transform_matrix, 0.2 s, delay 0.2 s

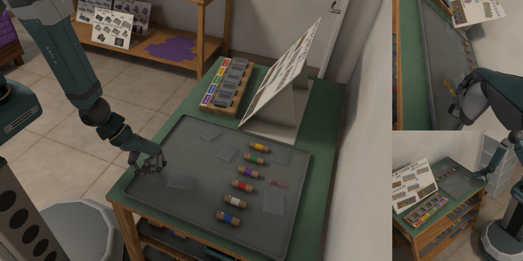R 122 -462 30, -29 -18 -94, 54 -84 0, 1, tips 18 34 107, 19 57 108, 7 43 68. Base. Camera -308 -801 694, 67 31 -68, 42 -91 0
matrix: 0.794 0.537 -0.287 0.122 0.504 -0.844 -0.184 -0.462 -0.341 0.002 -0.940 0.030; gripper: 0.001; thumb: 0.018 0.034 0.107; index: 0.019 0.057 0.108; middle: 0.007 0.043 0.068
base: 0.000 0.000 0.000

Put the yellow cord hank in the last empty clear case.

matrix: 0.794 0.537 -0.286 0.122 0.505 -0.844 -0.183 -0.461 -0.340 0.001 -0.941 0.042; gripper: 0.000; thumb: 0.019 0.041 0.104; index: 0.020 0.052 0.105; middle: 0.007 0.044 0.063
